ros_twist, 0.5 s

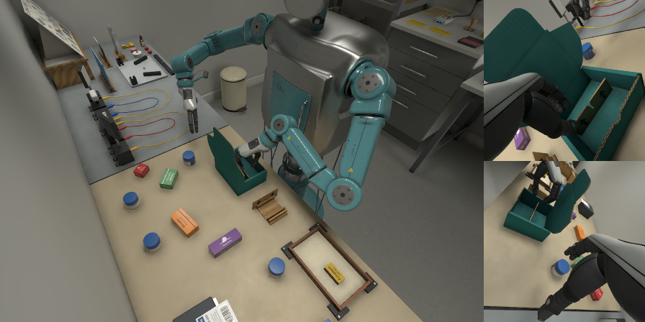R 399 -250 141, 0 0 -100, 42 91 0, 96, tips 15 -12 123, 21 106 124, 4 106 125. L 333 38 95, 4 -3 -100, -92 39 -5, 26, tips 15 -26 124, 21 -67 125, 4 -68 126. Base. Camera 710 560 835, -37 -55 -74, -83 56 0

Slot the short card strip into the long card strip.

right_twist: {linear: {x: 0.000, y: 0.000, z: 0.000}, angular: {x: 0.00, y: 0.00, z: 0.00}}
right_gripper: {position: 0.096}
right_thumb: {thumb_x: 0.000, thumb_y: 0.000, thumb_z: 0.000}
right_index: {index_x: 0.000, index_y: 0.000, index_z: 0.000}
right_middle: {middle_x: 0.000, middle_y: 0.000, middle_z: 0.000}
left_twist: {linear: {x: -0.016, y: 0.110, z: 0.035}, angular: {x: 0.05, y: 0.02, z: -1.04}}
left_gripper: {position: 0.026}
left_thumb: {thumb_x: 0.000, thumb_y: 0.000, thumb_z: 0.000}
left_index: {index_x: 0.000, index_y: 0.000, index_z: 0.000}
left_middle: {middle_x: 0.000, middle_y: 0.000, middle_z: 0.000}
cmd_vel: {linear: {x: 0.000, y: 0.000}, angular: {z: 0.000}}
